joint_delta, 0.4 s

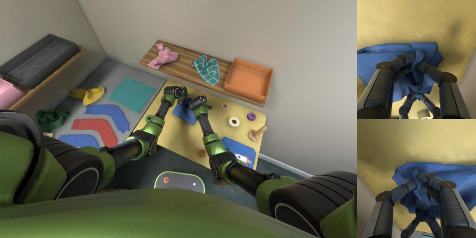R joints -22 15 76 -38 -56 -122, 628 -71 38, 18 -2 -98, -91 38 -17, 0, tips 0 -8 141, 12 9 144, -12 9 144. L joints -12 21 66 24 -42 152, 672 45 39, 13 -14 -98, 85 -49 18, 0, tips 0 7 141, 12 -9 145, -12 -10 145. Torso joints 670. Base. Camera 97 8 876, 45 6 -89, 13 -99 0

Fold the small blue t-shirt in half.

R503504495500502499500t500506498i500494498m500495498 L500511483503501499500t500494498i500506498m500507498 B500500500
